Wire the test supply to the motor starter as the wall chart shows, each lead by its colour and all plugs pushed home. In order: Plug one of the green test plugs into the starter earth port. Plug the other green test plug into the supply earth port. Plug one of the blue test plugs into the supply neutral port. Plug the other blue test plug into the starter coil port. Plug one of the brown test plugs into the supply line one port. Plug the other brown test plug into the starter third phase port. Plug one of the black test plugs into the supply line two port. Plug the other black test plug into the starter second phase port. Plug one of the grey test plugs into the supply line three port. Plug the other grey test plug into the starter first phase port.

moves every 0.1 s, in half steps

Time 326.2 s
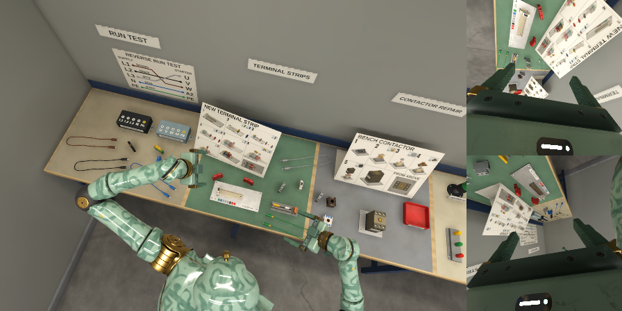C565 R569778304433558547448508415110e618786219 L482748352545582535500460592110e391725315

R500500500500500500460
R499506502497500501460
R494514506496500500460
R491532516492498498460
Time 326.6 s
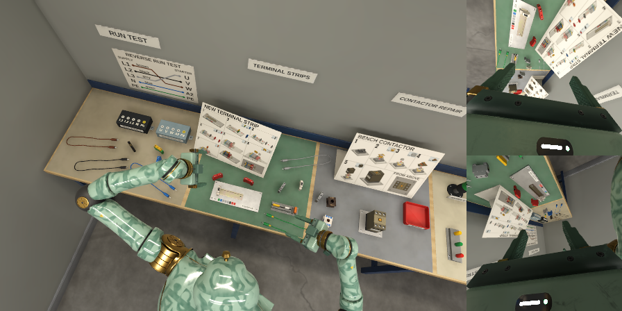C565 R569780305433559545448506415056e618787220 L482748352545582535500460592110e391725315

R489550528490498497460
R486570538491498495488
R482588545490496492500
R481598547490496490500
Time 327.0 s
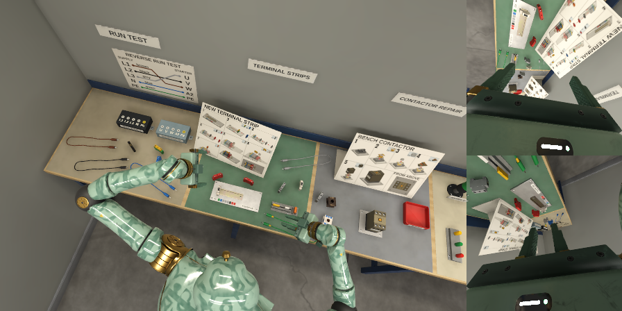C565 R565797313434565538450501413028e614789226 L482748352545582535500460592110e391725315

R480600548491496488500e469520540
R482602545492494486500e465520543
R483604543493494485500
R485606540493492485500
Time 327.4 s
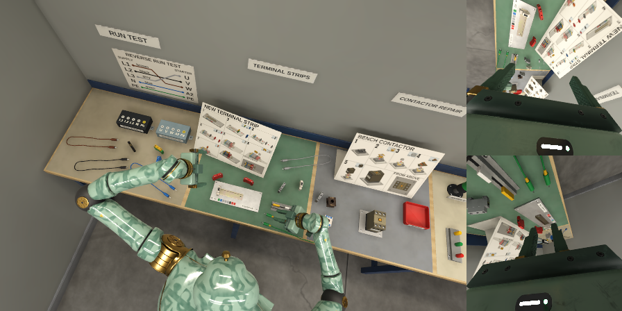C565 R561820323439574530455500411028e607793235 L482748352545582535500460592110e391724315

R486606533492492482500
R490594526493492483500
R495578518494494485500
R498556508497496489500 L499498497
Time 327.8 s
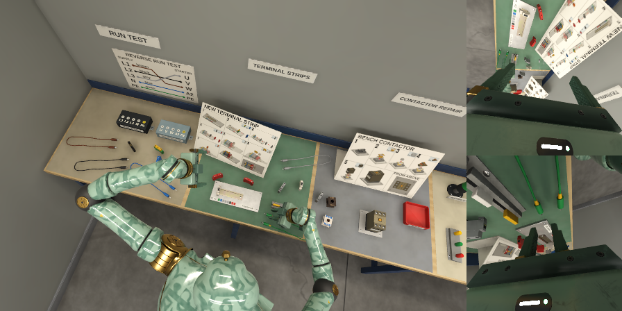C565 R559839328446581522460499408028e600794244 L482748352545582535500460592110e391724315

R500536504
R499520502
R500510500
R500504500
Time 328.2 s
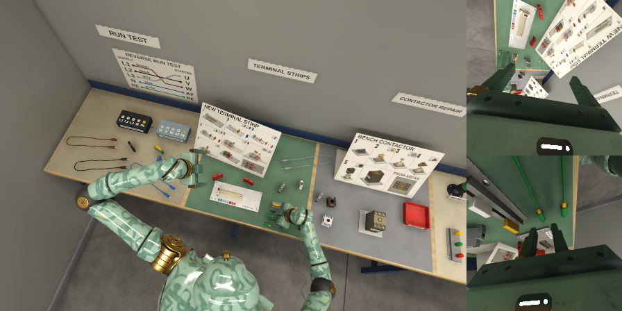C565 R559843329447582522461500408028e598795245 L482748352545582535500460592110e391725315

hold
hold
hold
R501500498
hold
hold
R501498498
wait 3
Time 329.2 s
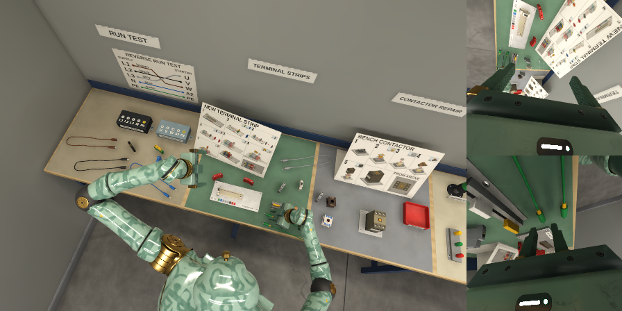C565 R559843328447582523461500408028e599795245 L482748352545582535500460592110e391725315

R500502500500498500500
R502506501500494500500
R502508501500494500500
R502510501500496500500
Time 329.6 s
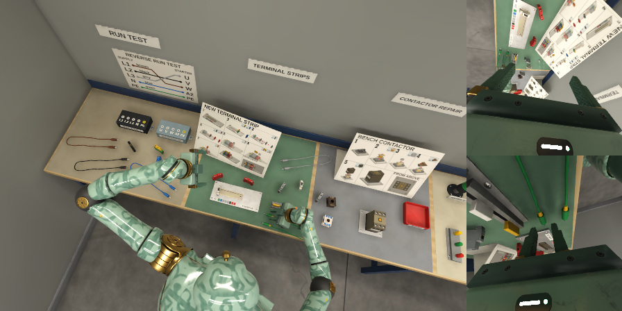C565 R560845329447582521464500407028e598794246 L482748352545582535500460592110e391725315

R500510500
R501510498
R499512497
R498512499
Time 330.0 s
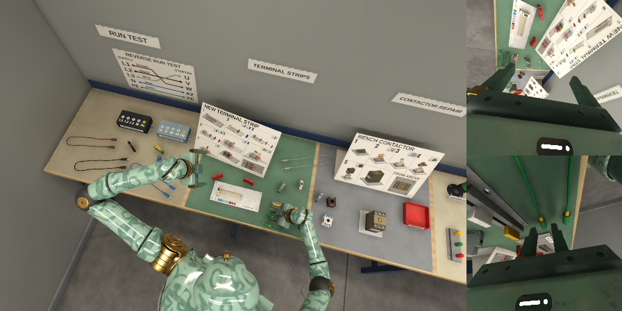C565 R560848328446582520464500407028e597795246 L482748352545582535500460592110e391725315

R500510500
R500510500
R500510500
R500510500
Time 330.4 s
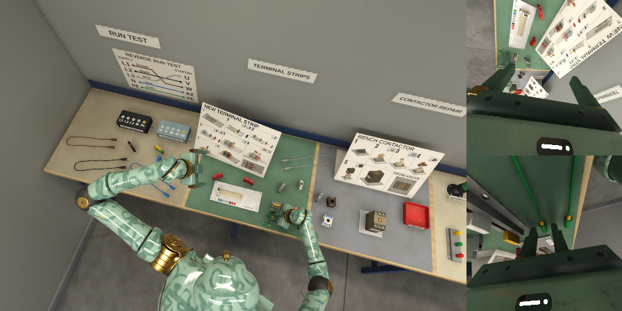C565 R560850329446582520464500407028e596796246 L482748352545582535500460592110e391725315

R501512498e490510497
R501512498
R500510500
R500500500
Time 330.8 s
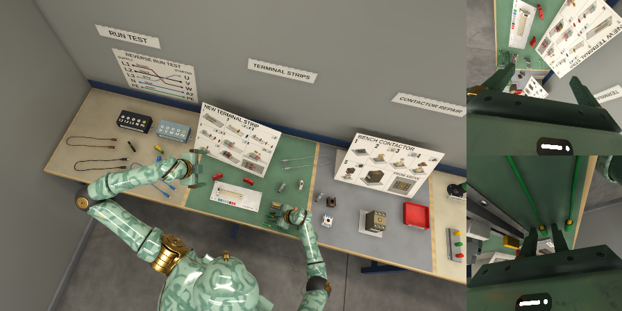C565 R560852328446582520464500407028e595797246 L481748352545582535500460592110e391725315

hold
hold
hold
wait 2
R500500500500500500472
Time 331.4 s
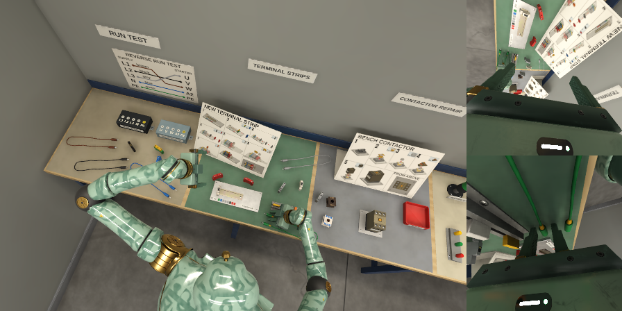C565 R560852328446582520464500407029e595797246 L482748352545582535500460592110e391725315

hold
R499498502
hold
hold
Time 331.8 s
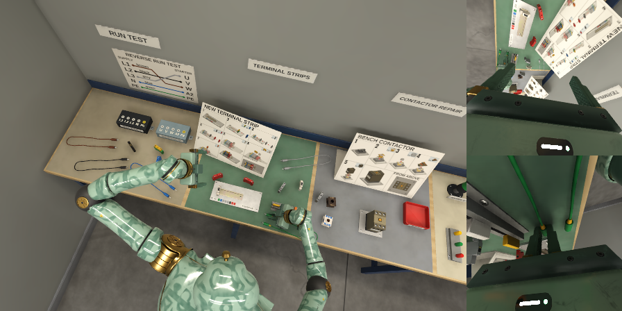C565 R560852329446582520464500407012e595797246 L482748352545582535500460592110e391725315

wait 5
R498498499
R498496499
R501492498
R505486496
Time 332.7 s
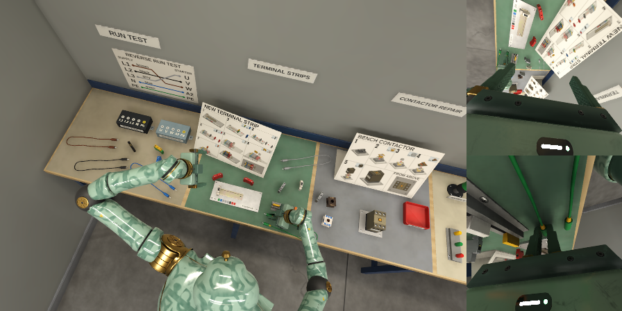C565 R560850328446582520464500407012e595797246 L482748352545582535500460592110e391725315

R508472490
R511456488
R514436483503498499500
R514420478506496497500
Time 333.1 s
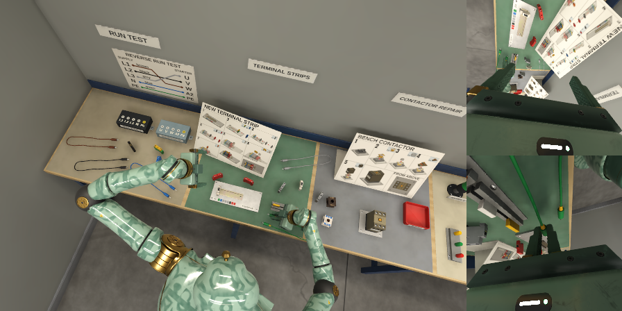C565 R562839326447582522465502406012e601794243 L482748352545582535500460592110e390725315

R514404474510490494500
R513392473514486492500e544466478
R508386473520480488500e540462481
R501384473527476485500
